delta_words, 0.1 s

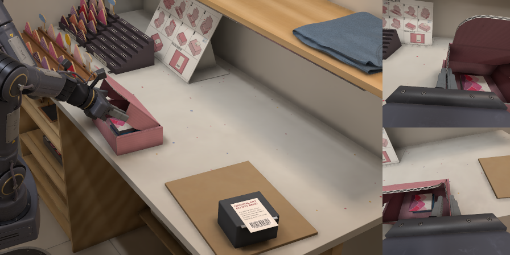R -190 910 1567, 70 62 36, 44 1 -90, 16. L -273 937 1762, 85 30 44, 46 -1 -89, 2. Base. Camera 1043, 1 52 86, 100 -2 0

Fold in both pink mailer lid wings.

R left 16 up 22 near 20 tipnear 2 ccw 3 L left 1 tipaway 0 open 2 B500500500
